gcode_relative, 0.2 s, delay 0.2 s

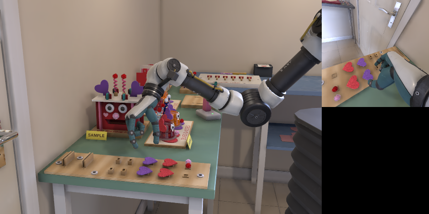R 531 -246 70, -16 38 -91, 93 38 0, 33, tips 15 14 124, 15 80 125, 7 44 74, -10 41 66, -21 39 59. Base. Camera 625 689 434, -14 -95 -27, -99 15 0

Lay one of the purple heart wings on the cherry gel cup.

G91 G1 X-2.7 Y8.6 Z-19.3 A0.0 B0.0 C0.0 S33.1
